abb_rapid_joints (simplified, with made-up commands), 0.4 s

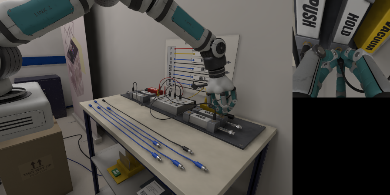R joints 21 52 69 -7 43 17, 748 -282 79, 24 -18 -95, 80 -53 30, 7, tips 0 -15 144, 11 -4 146, 6 7 145, -7 8 144, -12 -4 147. Torso joints 720. Base. Camera 130 -552 324, 59 75 -30, 79 -62 -1
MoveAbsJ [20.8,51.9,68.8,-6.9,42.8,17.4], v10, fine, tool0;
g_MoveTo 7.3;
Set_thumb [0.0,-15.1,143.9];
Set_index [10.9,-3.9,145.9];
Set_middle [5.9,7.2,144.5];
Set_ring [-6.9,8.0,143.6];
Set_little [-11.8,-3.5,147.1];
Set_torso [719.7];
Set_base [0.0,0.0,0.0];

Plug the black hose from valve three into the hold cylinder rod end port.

MoveAbsJ [20.7,52.6,69.0,-7.1,42.0,17.6], v20, fine, tool0;
g_MoveTo 0.0;
Set_thumb [0.0,-3.7,137.3];
Set_index [-12.2,4.2,128.7];
Set_middle [-7.1,-9.9,129.4];
Set_ring [4.5,-7.0,130.5];
Set_little [14.4,4.7,128.7];
Set_base [0.1,0.0,0.0];
